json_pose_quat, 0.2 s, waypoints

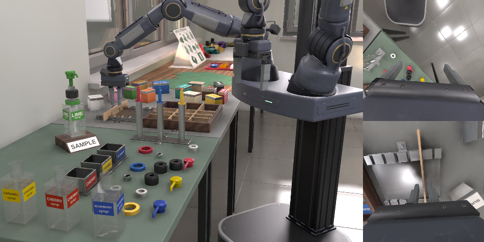R 549 -494 57, 0 0 -100, 71 -70 0, 22. L 409 237 259, 0 0 -100, 0 100 0, 110. Base. Camera 1135 1141 495, -46 -84 -29, -87 49 0
{"right": {"position": [0.549, -0.494, 0.057], "rotation": [0.000, 0.922, 0.386, 0.001], "gripper": 0.022}, "left": {"position": [0.409, 0.237, 0.259], "rotation": [0.001, 0.000, -1.000, 0.000], "gripper": 0.110}, "base": [0.000, 0.000, 0.000]}

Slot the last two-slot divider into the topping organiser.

{"right": {"position": [0.550, -0.494, 0.034], "rotation": [-0.001, 0.922, 0.387, 0.003]}, "left": {"position": [0.409, 0.238, 0.259]}, "base": [0.000, 0.000, 0.001]}
